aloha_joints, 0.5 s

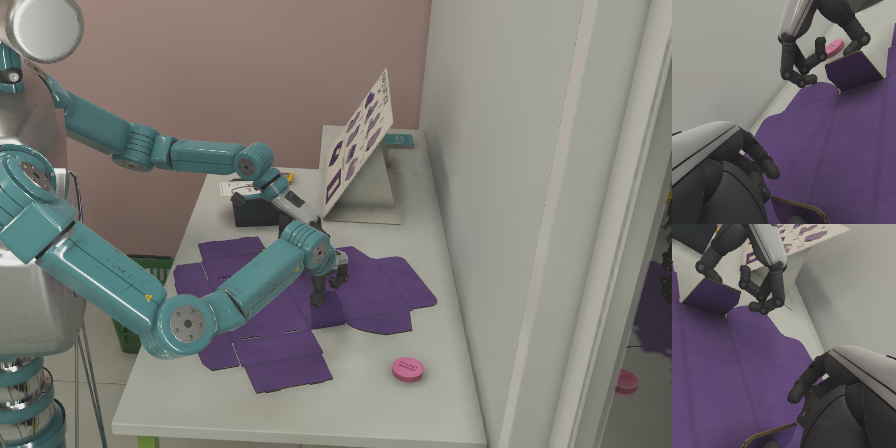R joints 50 19 -40 79 46 -59 -10, 607 -86 57, 9 8 -99, 74 66 12, 27, tips 18 19 106, 16 78 108, 6 43 74. L joints 55 25 -51 81 49 -53 0, 604 92 54, 9 -8 -99, -76 63 -12, 27, tips 18 -19 106, 16 -78 108, 6 -44 75. Torso joints 282. Base. Camera 172 -1347 933, 29 83 -47, 95 -30 5
[0.952, 0.432, -0.892, 1.417, 0.849, -0.930, 0.000, 0.28, 0.018, -0.019, 0.106, 0.016, -0.078, 0.108, 0.006, -0.044, 0.075, 0.878, 0.329, -0.701, 1.383, 0.801, -1.032, -0.167, 0.28, 0.018, 0.019, 0.106, 0.016, 0.078, 0.108, 0.006, 0.043, 0.074, 0.282, 0.000, 0.000, 0.000]

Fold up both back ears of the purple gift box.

[0.874, 0.287, -0.911, 1.368, 0.424, -0.931, 0.420, 0.31, 0.017, -0.016, 0.107, 0.016, -0.078, 0.108, 0.006, -0.044, 0.075, 0.791, 0.187, -0.711, 1.344, 0.396, -0.972, 0.204, 0.30, 0.017, 0.016, 0.106, 0.016, 0.078, 0.108, 0.006, 0.043, 0.075, 0.283, 0.000, 0.000, 0.000]
